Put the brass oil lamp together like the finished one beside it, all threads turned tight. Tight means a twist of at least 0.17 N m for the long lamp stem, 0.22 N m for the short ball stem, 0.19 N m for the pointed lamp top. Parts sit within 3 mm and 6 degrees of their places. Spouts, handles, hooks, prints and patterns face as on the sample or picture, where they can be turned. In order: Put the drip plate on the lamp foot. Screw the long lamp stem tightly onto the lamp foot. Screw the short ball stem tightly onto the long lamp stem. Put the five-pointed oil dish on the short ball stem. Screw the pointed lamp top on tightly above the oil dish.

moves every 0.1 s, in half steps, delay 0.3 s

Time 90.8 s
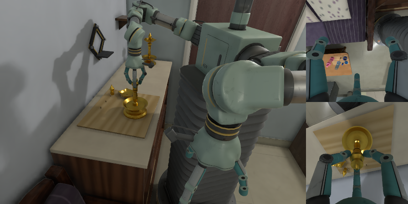C532 R485606467500600500415500448035t500475647i522513646m478512647e489531535 L535590317500600500474500597142t500582647i571459647m429459647e604520307

R500498502500646500500t500507497i491495496m509495496
R500496502500646500500t500508497i490495496m510494496
R500496502500646502500t500510496i488494495m511493495
R500496502500648502500t500511495i487493494m513492494
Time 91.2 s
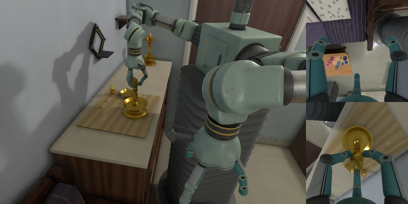C532 R485606467500600500401500513033t500476646i522512646m479512646e488535536 L535590317500600500474500597142t500582647i571459647m429459647e604520307

R502498501500648502500i486493494m514492494
R502496501500648500500
R500496502500648500500
R500496502500648500500
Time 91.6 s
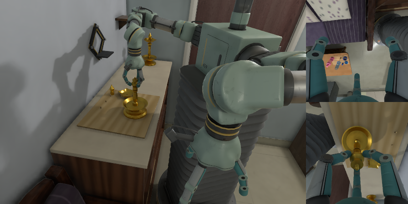C532 R485606467500600500443500582032t500476646i521512645m479512646e488539537 L535590317500600500474500597142t500582647i571459647m429459647e604520307

R501496504500648500500
R503496503500646500500
R503496503500646500500
R502496501502646500500
